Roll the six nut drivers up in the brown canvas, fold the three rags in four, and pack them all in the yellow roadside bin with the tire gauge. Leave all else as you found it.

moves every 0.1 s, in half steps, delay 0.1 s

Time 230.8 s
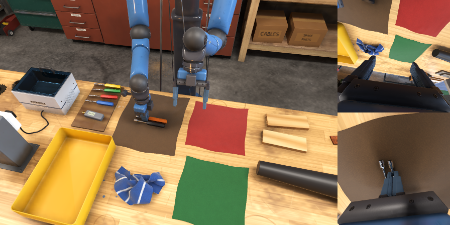C551 R464729423500600500525500597005e461666503 L513667389492588454599500484094e546659477

hold
hold
R498500501
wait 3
R501498502500500500510
R501498502500500500509
hold
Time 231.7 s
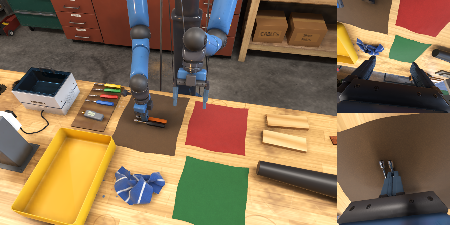C551 R464729423500600500525500597005e461666503 L513667389492588454599500484094e546659477

hold
hold
hold
hold
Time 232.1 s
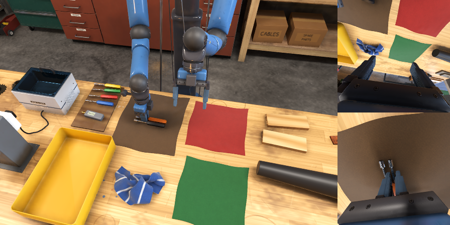C551 R464729423500600500525500597014e461666503 L513667389492588454599500484094e546659477

hold
R500466500
R495434502
R466434513
R438452523
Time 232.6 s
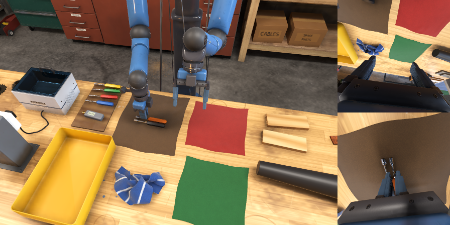C551 R463720424500600499525501597014e460666504 L513667389492588454599500484094e546659477

R423474529
R420492531
R419500535502498499500
R419500535500498500503
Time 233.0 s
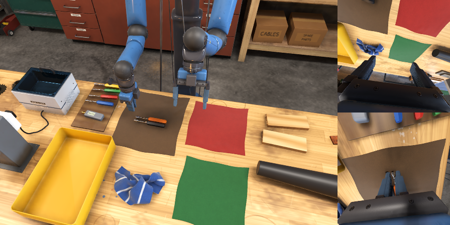C551 R446715430500600500525500597014e455668510 L513667389492588454599500484094e546659477

R420498533501498502500
R420498533
R420498533501498502500
R421500535
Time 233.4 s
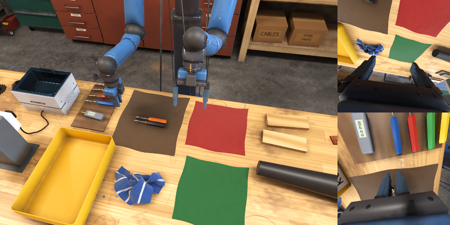C551 R428715438500600500523500597017e452669514 L513667389492588454599500484094e546659477

R421500535500498500500
R421500535
R420498533
R424500531501498502500
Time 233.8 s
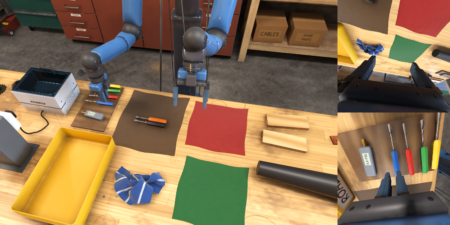C551 R411715446501600500522500598017e448669515 L513667389492588454599500484094e546659477

R444508522
R462518512
R470520507
R474518505
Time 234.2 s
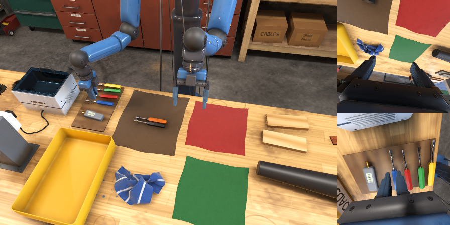C551 R399717450500600500521500598017e445668515 L513667389492588454599500484094e546659477

R484512503
hold
hold
hold
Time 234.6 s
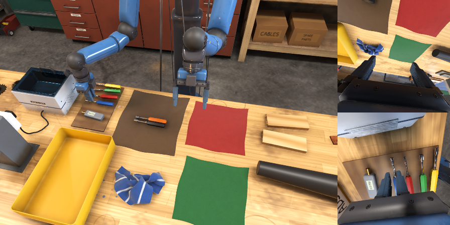C551 R397720450500600500521500598017e444668515 L513667389492588454599500484094e546659477

hold
R500510500
R500520500
R500524500
R501524502
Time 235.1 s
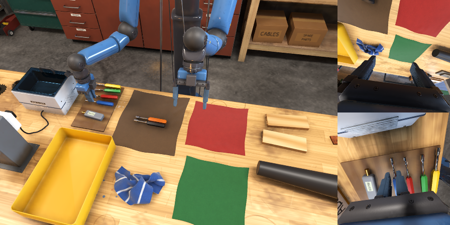C551 R397722450500600500521500598017e444668515 L513667389492588454599500484094e546659477

R500524500
R500522500
R500512500
hold
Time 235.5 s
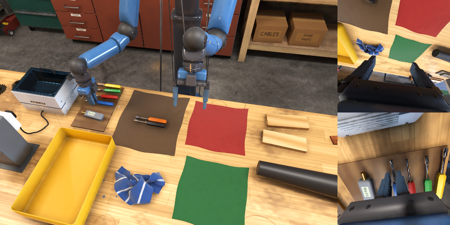C551 R397727450500600500521500598017e444668515 L513667389492588454599500484094e546659477

hold
R500500500500500500483
hold
hold
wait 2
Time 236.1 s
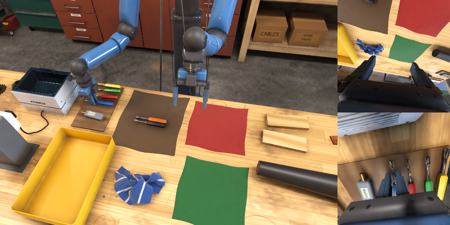C551 R397728450500600500521500598006e444668515 L513667389492588454599500484094e546659477

hold
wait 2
R504468500
R512438497
R534432487
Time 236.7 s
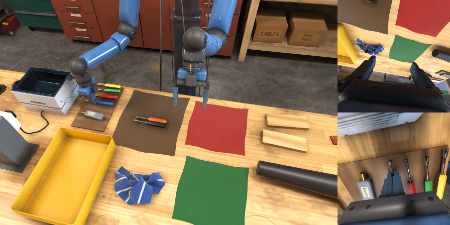C551 R397723450500600500521500598005e444668515 L513667389492588454599500484094e546659477

R560440478
R579464472
R592486471499502498500
R596496471
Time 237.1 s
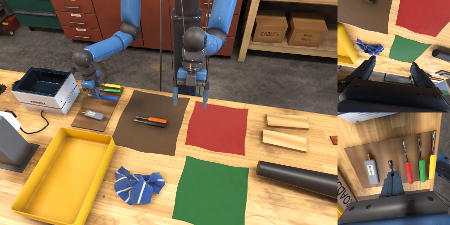C551 R411713445499600500521500598005e449669515 L513667389493588454599500484094e546659477

R597498473500502500500
R597498473
R595498473499502498500
R596498471
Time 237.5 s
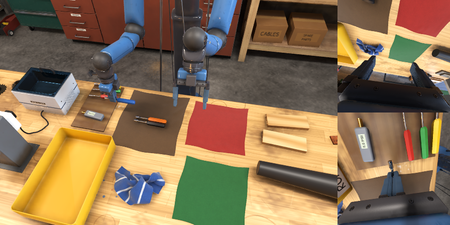C551 R432712439499600500523500597005e454669514 L513667389493588454599500484094e546659477

R596496471499502498500
R596496471
R591502473499502498500
R570518480
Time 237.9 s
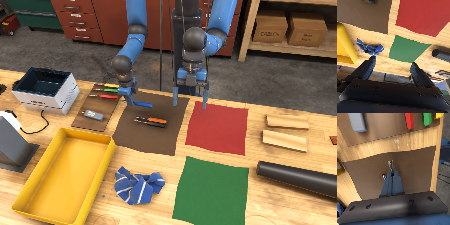C551 R453712432499600500524500597005e458668510 L513667389493588454599500484094e546659477

R545536487
R534546492
R529546492
R517544495500500500500
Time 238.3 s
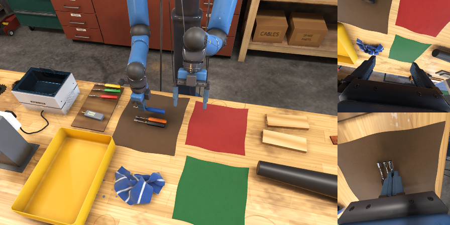C551 R464720429500600500525500597005e461668509 L513667389492588454599500484094e546659477

R506540499
R500526500
R500512500
R500506500
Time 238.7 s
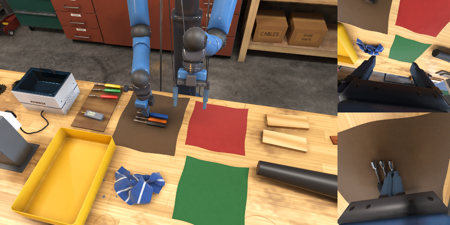C551 R465728429500600500525500597005e461667508 L513667389492588454599500484094e546659477

R500506500
hold
hold
hold
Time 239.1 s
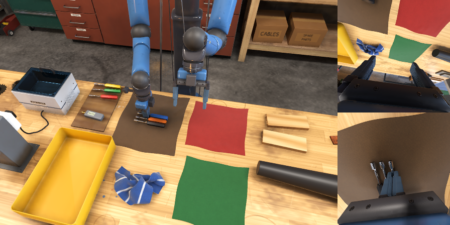C551 R465729428500600500525500597005e461667508 L513667389492588454599500484094e546659477

R501498502500500500510
R501498502500500500509
hold
hold
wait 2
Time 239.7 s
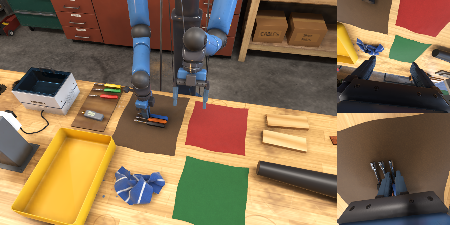C551 R465729429500600500525500597014e461667508 L513667389492588454599500484094e546659477

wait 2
R500466500
R495434502
R468434512
R438452523
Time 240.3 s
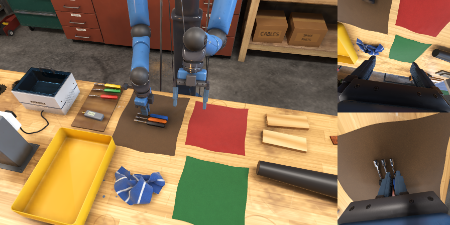C551 R464720429500600500525500597014e460668509 L513667389492588454599500484094e546659477

R422474532502498499500
R421492539502496499500
R422498541500496500500
R424500540500496500503
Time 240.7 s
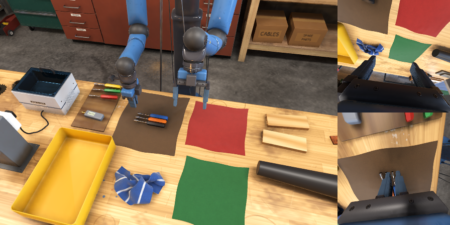C551 R448715436501600500523500597014e456669516 L513667389492588454599500484094e546659477

R426500539501496502500
R424500540501496502500
R424500540501494502500
R424498540
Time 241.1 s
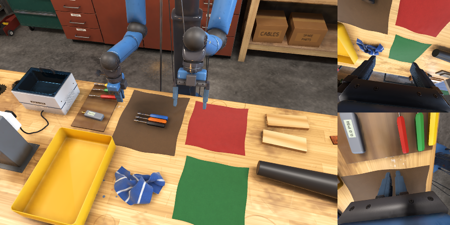C551 R431715445500600500520500598017e454670521 L513667389492588454599500484094e546659477

R424498540500496500500
R424500540500494500500
R424500540
R427500538501496502500
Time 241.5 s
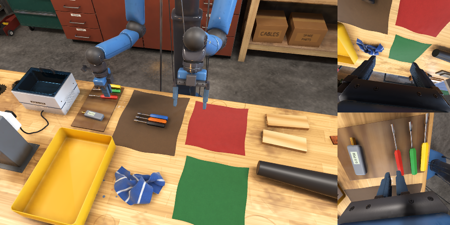C551 R414715454501600500516500599017e452670523 L513667389492588454599500484094e546659477

R444508527
R464518512
R472520506
R474518505
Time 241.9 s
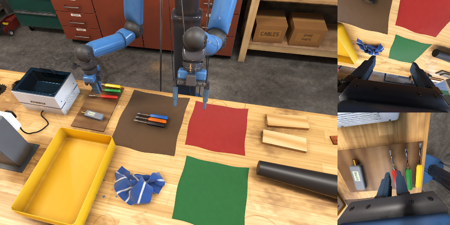C551 R403717459500600500514500599017e450670523 L513667389492588454599500484094e546659477

R484512503
hold
hold
hold
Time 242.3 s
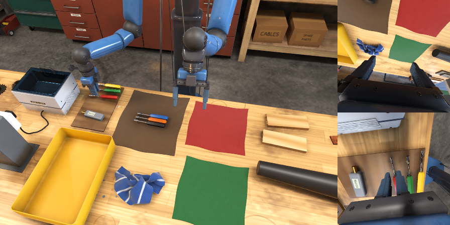C551 R400719460500600500514500599017e449670522 L513667389492588454599500484094e546659477

R500498500
R500500500
R500510500
R500520500
R500524500
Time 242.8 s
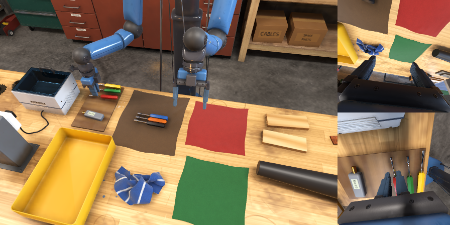C551 R400722460500600500514500599017e449670523 L513667389492588454599500484094e546659477

R500524500
R501524502
R501522502
R500514500
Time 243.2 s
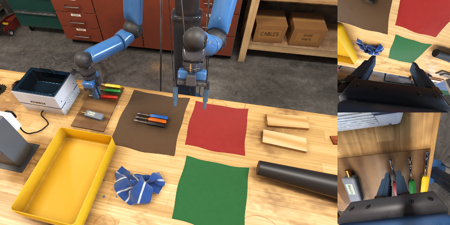C551 R400727460500600500514500599017e449670523 L513667389492588454599500484094e546659477

hold
hold
R500498500500500500483
hold
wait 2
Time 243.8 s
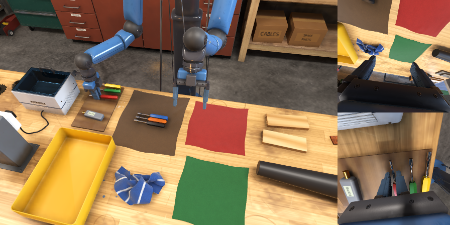C551 R400728460500600500514500599014e449670523 L513667389492588454599500484094e546659477

hold
hold
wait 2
R503470501
R510438498
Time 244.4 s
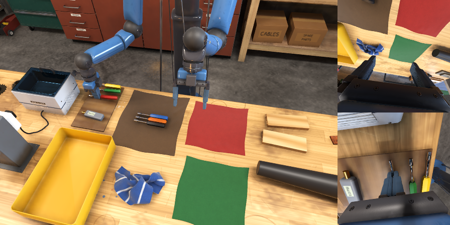C551 R400727460500600500514500599005e449670523 L513667389492588454599500484094e546659477

R534432487
R559442476
R571464462500502500500
R573486453499504498500
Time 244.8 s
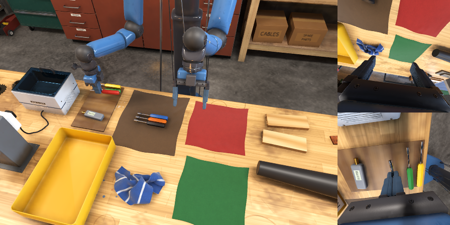C551 R409713456499600500515500599005e451670522 L513667389493588454599500484094e546659477

R572498451499504498500
R570500452499504498500
R572498451499504498500
R572498451500504500500
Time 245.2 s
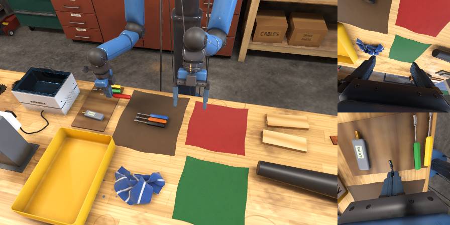C551 R425713445500600500518500598005e453670518 L513667389493588454599500484094e546659477

R572498451500504500500
R572496451499506498500
R572496451499506498500
R572498451499504498500
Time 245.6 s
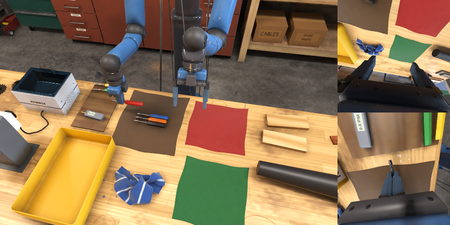C551 R441712434500600500522500598005e455668510 L513667389493588454599500484094e546659477

R572498451499504498500
R571500453500504500500
R570516465
R562536477
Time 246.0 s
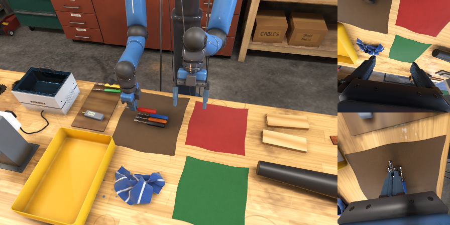C551 R457713423499600501525500597005e459665501 L513667389493588454599500484094e546659477

R537544490
R512540497
R498526501
R496512502
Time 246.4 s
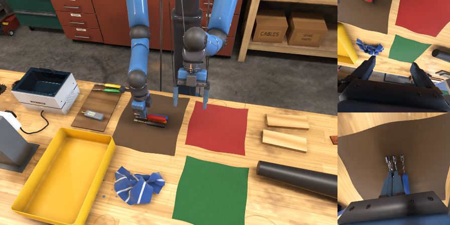C551 R464722421500600501525499597005e460665500 L513667389492588454599500484094e546659477

R498506501
R500506500
hold
hold
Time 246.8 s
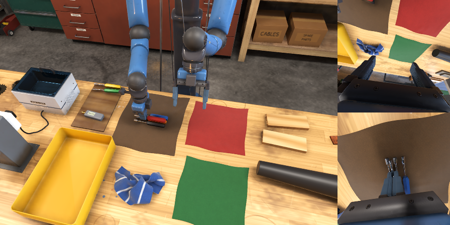C551 R463723421500600500525500597005e460665501 L513667389492588454599500484094e546659477

hold
hold
R501500502499500498510
R501500502499500498509
hold
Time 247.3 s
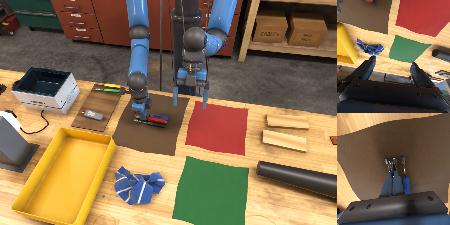C551 R463724421500600500525500597005e460665501 L513667389492588454599500484094e546659477

R500498500
hold
hold
hold
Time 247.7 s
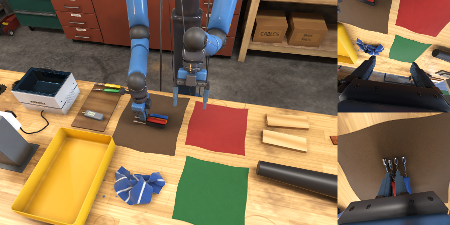C551 R463723421500600500525500597014e460665501 L513667389492588454599500484094e546659477

hold
R500466500
R495434502
R468434512
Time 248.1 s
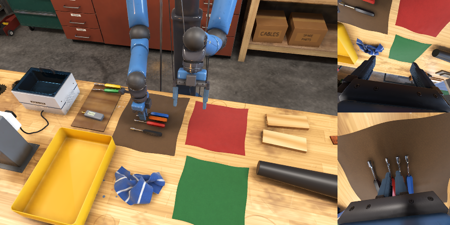C551 R463718421501600500525500597014e460665501 L513667389492588454599500484094e546659477

R439452525
R426476546501498502500
R426498561501496502500
R429508568500496500500
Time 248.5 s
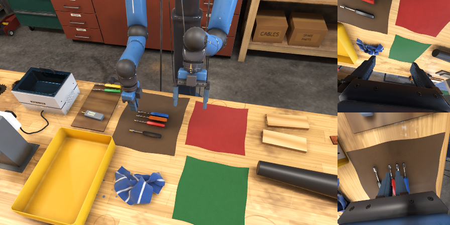C551 R450710428500600500524500597014e456667508 L513667389492588454599500484094e546659477

R432508569500496500503
R432508569501496502500
R431508567501494502500
R429506568
